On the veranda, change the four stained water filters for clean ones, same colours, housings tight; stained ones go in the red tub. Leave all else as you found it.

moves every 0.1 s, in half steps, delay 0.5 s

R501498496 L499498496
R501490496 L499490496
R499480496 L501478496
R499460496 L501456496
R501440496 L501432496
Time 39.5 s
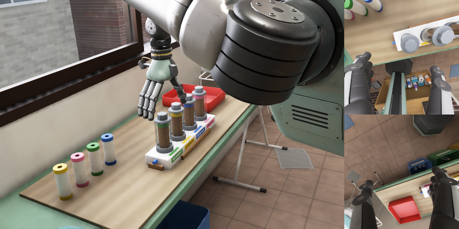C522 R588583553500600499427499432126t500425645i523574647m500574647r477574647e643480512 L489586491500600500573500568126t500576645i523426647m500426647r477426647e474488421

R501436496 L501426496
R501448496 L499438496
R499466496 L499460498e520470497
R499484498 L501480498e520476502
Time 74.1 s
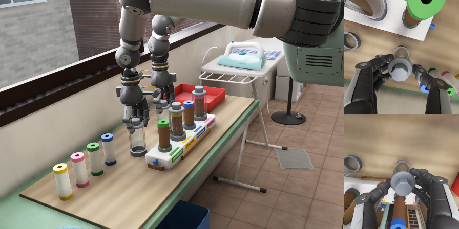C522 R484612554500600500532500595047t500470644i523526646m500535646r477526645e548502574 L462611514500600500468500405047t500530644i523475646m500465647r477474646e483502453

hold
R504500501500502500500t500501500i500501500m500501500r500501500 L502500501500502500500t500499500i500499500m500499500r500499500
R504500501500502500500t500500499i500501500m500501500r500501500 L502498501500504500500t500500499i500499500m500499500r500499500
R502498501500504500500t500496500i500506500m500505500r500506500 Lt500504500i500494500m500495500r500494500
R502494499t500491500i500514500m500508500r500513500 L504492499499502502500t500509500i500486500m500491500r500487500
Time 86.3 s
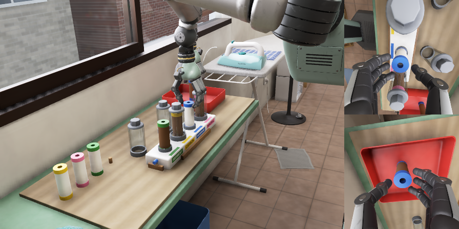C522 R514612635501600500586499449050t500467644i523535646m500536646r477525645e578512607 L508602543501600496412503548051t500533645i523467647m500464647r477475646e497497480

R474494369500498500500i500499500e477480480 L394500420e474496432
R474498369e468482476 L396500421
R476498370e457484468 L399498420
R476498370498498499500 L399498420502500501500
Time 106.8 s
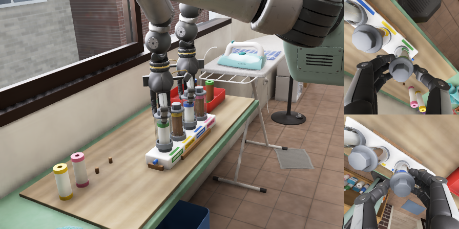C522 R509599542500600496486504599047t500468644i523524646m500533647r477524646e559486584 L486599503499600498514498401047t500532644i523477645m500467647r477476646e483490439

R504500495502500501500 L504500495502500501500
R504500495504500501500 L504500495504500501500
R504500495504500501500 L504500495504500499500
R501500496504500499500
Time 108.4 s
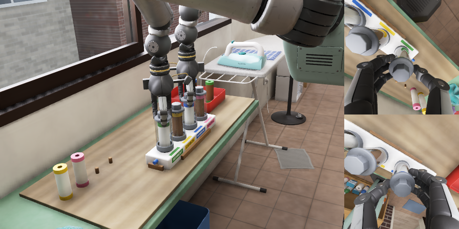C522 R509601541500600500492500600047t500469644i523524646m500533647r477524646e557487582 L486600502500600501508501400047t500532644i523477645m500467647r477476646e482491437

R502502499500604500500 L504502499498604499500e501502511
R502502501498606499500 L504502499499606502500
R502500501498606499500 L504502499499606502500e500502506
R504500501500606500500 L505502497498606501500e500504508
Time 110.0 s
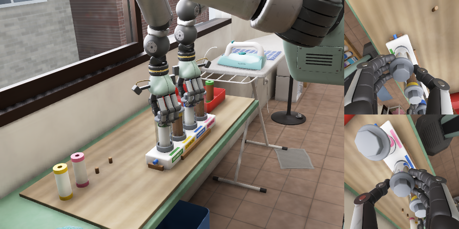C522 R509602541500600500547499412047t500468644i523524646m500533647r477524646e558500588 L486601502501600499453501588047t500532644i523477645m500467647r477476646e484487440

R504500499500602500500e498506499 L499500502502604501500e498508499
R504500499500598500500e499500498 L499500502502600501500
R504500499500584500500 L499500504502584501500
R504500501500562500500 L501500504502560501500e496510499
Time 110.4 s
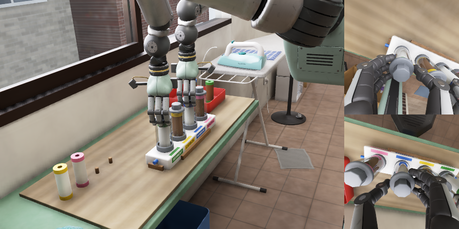C522 R509602541500600500472500404047t500468644i523524646m500533647r477524646e558501589 L486601502501600499528501596047t500532644i523477645m500468646r477477646e484488440

R504500501498536499500 L499500504502534501500
hold
L499500504500502500500
hold
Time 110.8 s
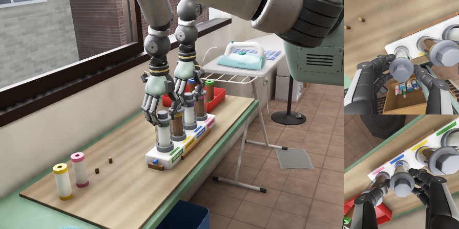C522 R509602541500600500414500449047t500468644i523524646m500533647r477524646e558500588 L486601502500600499586500551047t500533644i523478645m500468646r477477646e484487440

hold
R502500501500502500500t500526491i500488497m500477494r500486496 L499500502502500501500t500473492i500511497m500521495r500513496
R500500500t500509498i500496499m500492499r500495499 Lt500491498i500504499m500507499r500504499
Rt500499500i500501500m500501500r500501500 Lt500501500i500499500m500499500r500499500
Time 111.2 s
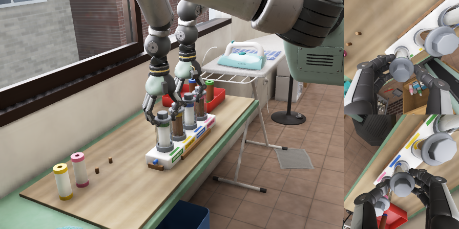C522 R509602541500600500405500469047t500469644i523524646m500533647r477524646e558502589 L486601502500600500595500531047t500533644i523478645m500468646r477477645e484488440

R500500500500494500500 L499500502501494498500
R502500501500478500500i500501500m500501500r500501500 L499500502501478498500i500499500m500499500r500499500
R500500500502458501500t500501500i500501500m500501500r500501500e496486493 L500500500500458500500t500499500i500499500m500499500r500499500
R501498498502428501500t500498500i500503500m500503500r500503500 L500498500501428502500t500501500i500497500m500497500r500497500
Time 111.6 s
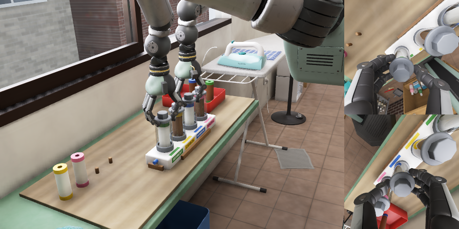C522 R509602541500600500405500470048t500468644i523524646m500533647r477524646e558502589 L486601502500600500595500530048t500533644i523478645m500468646r477477645e484488440

R501496498500402500500t500494500i500509500m500507500r500510500 L502498499502402501500t500506500i500490500m500494500r500490500
R501496498500392500500t500491500i500513500r500514500e499474489 L503498497500390500500t500508500i500486501m500494500r500485500
R502496499499390502500t500492500i500510500m500504500r500511500 L503496497500390500500t500506500m500496500r500488501
R502496499499388502500t500497500m500500499r500506500e498470485 L506496500500388500500t500502500i500493501m500499500r500494501
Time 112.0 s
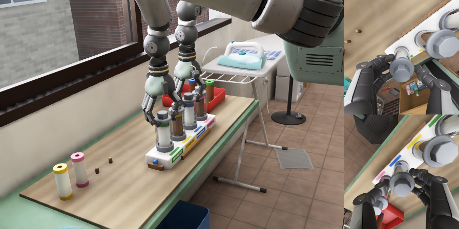C522 R509602541500600500409500459052t500466644i523526646m500535647r477526646e558502589 L486601502501600500591500540052t500536644i523477645m500466646r477475646e483489439

R502496499500390500500t500501500m500498499 L506496502500390500500t500499500
R502496499502390501500m500498500 L504498501500390500500r500501500
R502498499500390500500e495474482 L502496501500390500500i500499500e496518499
R502498499500388500500 L502498499500388500500
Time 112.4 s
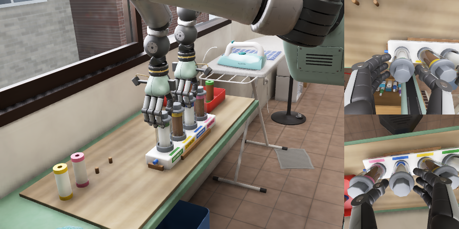C522 R508602541500600500458500409064t500460644i523536646m500541647r477536646e557497587 L485601502500600500542500591063t500541645i523466646m500461646r477464646e482493437

R502498499499390502500 L502498499500390500500e498514501
R502498499499392502500 L502500499500392500500t500499500e501496504
R502498501502390501500e496486484 L502498501500390500500
R502498499502388501500 L502498499500388500500e499504502
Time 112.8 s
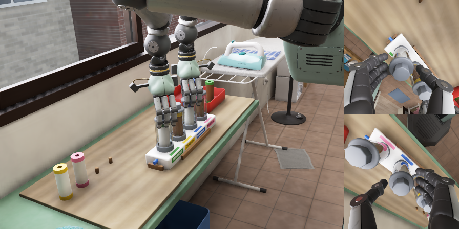C522 R509601541500600500539500408063t500459644i523539646m500540646r477539646e557490583 L486600502500600500461500592064t500542645i523462647m500460646r477461647e481498435

R502500499500392500500e498506501 L502498499500392500500e501496504
R502498499499390502500 L502496499500390500500
R504500501499390502500e499508504 L502500499500390500500e499506502
R504498501502388501500 L502500499500388500500e502494507
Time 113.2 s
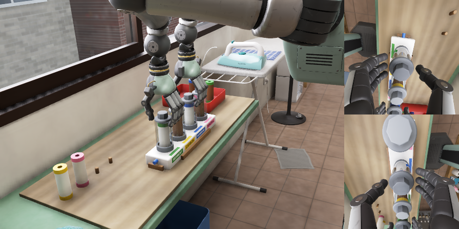C522 R509601541500600500594500467063t500459645i523539646m500539647r477539646e557484580 L486600502500600500406500533063t500541645i523461647m500460646r477461647e480499435

R502498499502390501500e498506499 L502498501500390500500
R502498499500390500500 L502498499500390500500e498508499
R502500499500392500500e499506504 L502498499500390500500e501496502
R502498501499412502500 L502498499500412500500
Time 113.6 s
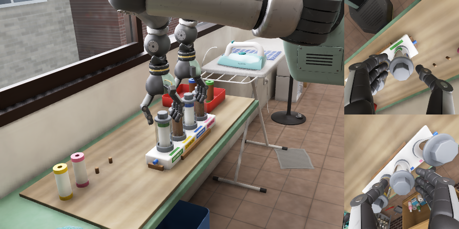C522 R509601541500600500588500547063t500459645i523539646m500539647r477539646e557483578 L486600502500600500412500453063t500541645i523461647m500460646r477461647e480500434

R504498501500436500500 L504498499500438500500
R502498501500466500500 L504498501500466500500
hold
hold
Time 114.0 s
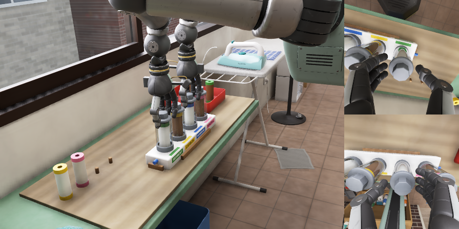C522 R509601541501600500525500597063t500459645i523539646m500539647r477539646e556483578 L486600501500600500475500403063t500541645i523461647m500460646r477461647e480500434

hold
R502498499502504501500t500503500i500497500m500496500r500497500 L503498497500504500500t500496500i500504500m500503500r500503500
R502498499502508501500t500507500i500493500m500493500r500493500 L504498495500508500500t500493500i500507500m500507500r500507500e502490501
R502498499500508500500t500510500i500490500m500490500r500490500 L503498497500508500500t500490500i500510500m500510500r500510500e501492502
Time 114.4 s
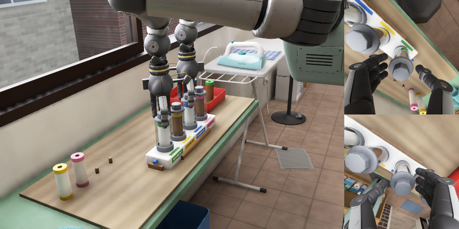C522 R509601541500600500485500599063t500459645i523539646m500539647r477539646e557482577 L486600501500600500515500401063t500541645i523461647m500460646r477461647e480500434

R502498499498510499500i500493500m500497500r500493500 L502498499500510500500i500502500m500503500r500507500
R502498499500526500500t500506499i500498500m500496499r500498500 L504498499500526500500t500493499i500502499m500504499r500502499
R502498499500548500500t500517495i500494498m500489497r500494498 L502498499500548500500t500483495i500507498m500511498r500506498
R502498499500576500500t500530489i500487497m500481496r500487497 L502498499500576500500t500471489i500515496m500519496r500513496
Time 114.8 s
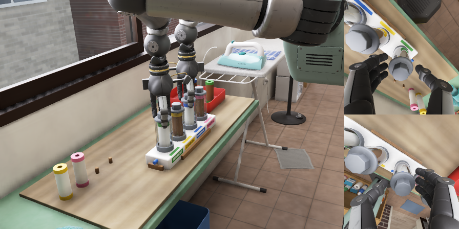C522 R509601541500600501487500599060t500460645i523538646m500538647r477538646e556482577 L486600501501600500513500401060t500540645i523463647m500462646r477462647e480500434

R502500501500598500500t500531488i500486496m500479495r500486496 L502498501500598500500t500470487i500515496m500521495r500514496e505482512
R503498503500608500500t500534486i500484496m500471493r500482496 L503498503499608502500t500466486i500518496m500528494r500518496
R503498503499608502500i500484496 L503498503499610502500m500528493
R504498501498610501500 L505498504500610500500i500516496e506480514
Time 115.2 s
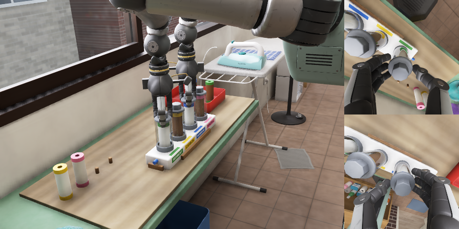C522 R508601541500600500503500600051t500467644i523530646m500536647r477531646e556483578 L486600501501600500497500400051t500532645i523469646m500464647r477470646e480499434

R504498501498610499500 L506498502500608500500
R504498501498610499500 L506498502500610500500
R504498501500608500500 L506498502500610500500e509480519
R506498502500608500500 L506498502500610500500
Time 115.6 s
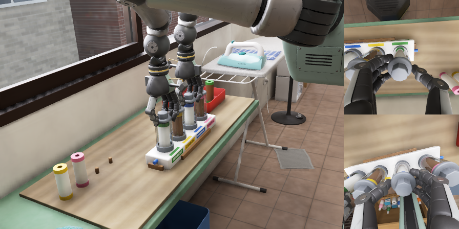C522 R508601541500600501568499573047t500470644i523526645m500536647r477527646e556488581 L486601501500600500432500427047t500529643i523474645m500464647r477473645e481495435

R506498500499610502500e502522509 L506498502500610500500
R504498499499608502500 L506498502500608500500e502498509
R504498499500608500500e499510502 L506498500500608500500
R504498499500608500500e498504499 L506498500500606500500e499506504
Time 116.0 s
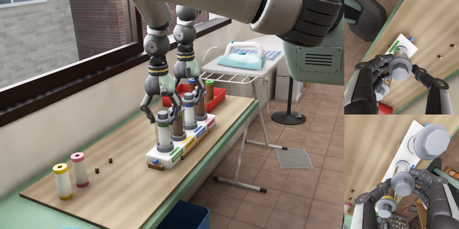C522 R508602541501600500600499501047t500470644i523525645m500535647r477527646e557495586 L485601502500600500400500499047t500530644i523474646m500465647r477474646e482491437

R505498497500608500500 L506498500500610500500e497508503
R505498497500608500500e500498500 L507498498500610500500
R505498497500610500500 L507498498499610502500e499504502
R503498497500610500500e499496498 L505498497500610500500
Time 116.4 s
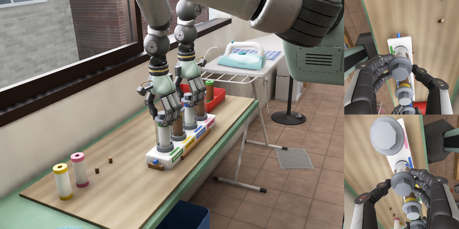C522 R508602542500600500569500428047t500470644i523525645m500535647r477527646e558500588 L486601502500600500431500572047t500530644i523474646m500465647r477474646e484488439

R503498497500608500500e497498497 L505498497500608500500e501498504
R503498497500606500500 L505498497500606500500e498506501
R501498498500604500500e497502497 L503498497500604500500
R501498498500588500500e496492493 L502498499500586500500
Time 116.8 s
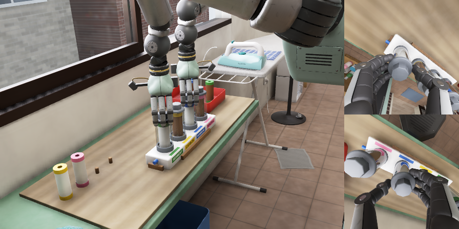C522 R509602542500600500495500400047t500470644i523525645m500535647r477527646e558500589 L486601503500600500505500600047t500530644i523474646m500465647r477474646e484487440

R501498498500564500500 L502498499500562500500
R500498500500534500500 L501498498500534500500
R500498500500512500500 L500498500500512500500
hold
